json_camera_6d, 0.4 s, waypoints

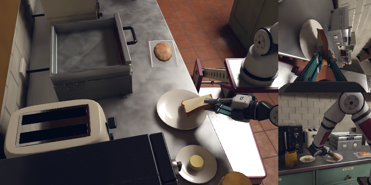R 261 40 995, -76 -12 64, -25 -85 -46, 10. Camera 881, -1 -65 -76
{"arm": {"position": [0.261, 0.040, 0.995], "rotation": [-0.597, 0.509, -0.620, -0.250, -0.853, -0.459], "gripper": 0.010}}

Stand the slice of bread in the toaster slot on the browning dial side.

{"arm": {"position": [0.153, -0.006, 0.895], "rotation": [-0.565, 0.252, -0.786, -0.209, -0.965, -0.158], "gripper": 0.010}}
